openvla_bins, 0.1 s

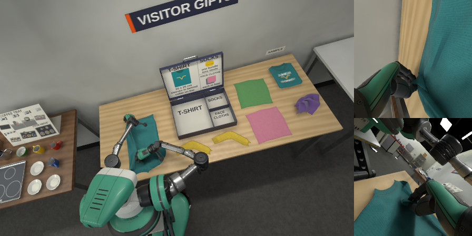R -274 320 1525, -34 52 78, -84 21 -50, 0, tips 13 39 124, 22 52 126, 4 55 125, -13 54 123, -29 56 110. L -404 44 1698, -50 51 70, 2 82 -58, 0, tips 14 -41 123, 21 -55 126, 5 -49 124, -13 -54 122, -28 -55 110. Base. Camera 2270, -16 -46 -87

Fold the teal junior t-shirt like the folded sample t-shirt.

128 128 128 128 128 128 86 128 126 128 127 131 127 128 128 127 128 128 128 128 131 127 128 128 127 128 128 128 89 128 131 128 128 126 128 127 124 128 128 124 128 128 128 128 128 128 128
